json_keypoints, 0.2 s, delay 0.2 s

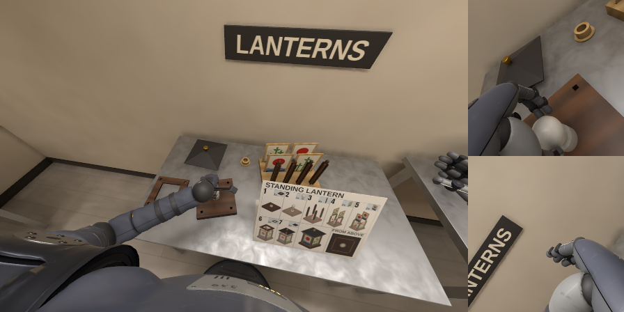R 410 -392 487, 66 75 -2, 75 -65 -8, 96, tips 15 -12 123, 21 106 124, 4 106 125, -13 107 122, -28 104 102. L 443 176 92, 0 0 -100, -97 -23 0, 48, tips 15 -15 124, 23 -79 125, 6 -78 125, -10 -40 66, -21 -39 60. Base. Head 12 50. Camera 125 16 764, 62 13 -77, 21 -98 0
{"right": {"points": [331.0, -482.9, 489.3, 366.1, -354.3, 492.1, 453.2, -430.3, 482.4], "thumb": [14.9, -12.0, 123.1], "index": [21.1, 105.6, 124.2], "middle": [3.9, 106.3, 125.3], "ring": [-12.5, 106.7, 121.6], "little": [-28.1, 104.4, 102.2]}, "left": {"points": [443.3, 176.5, 212.0, 410.0, 168.5, 92.0, 476.6, 184.2, 92.0], "thumb": [15.4, -14.9, 124.2], "index": [23.3, -78.6, 125.2], "middle": [6.5, -77.9, 124.9], "ring": [-9.8, -40.4, 66.0], "little": [-21.0, -38.8, 59.7]}, "base": [0.0, 0.0, 0.000], "head": [0.211, 0.881]}

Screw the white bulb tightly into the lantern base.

{"right": {"points": [330.8, -483.0, 489.3, 365.9, -354.4, 492.2, 453.0, -430.4, 482.4]}, "left": {"points": [443.2, 175.8, 211.7, 414.0, 169.2, 91.7, 472.0, 182.7, 91.7], "thumb": [15.4, -19.9, 124.2], "index": [23.3, -73.6, 125.2], "middle": [6.5, -73.9, 124.9], "ring": [-9.9, -40.2, 65.5], "little": [-20.7, -38.7, 59.7]}, "head": [0.209, 0.881]}
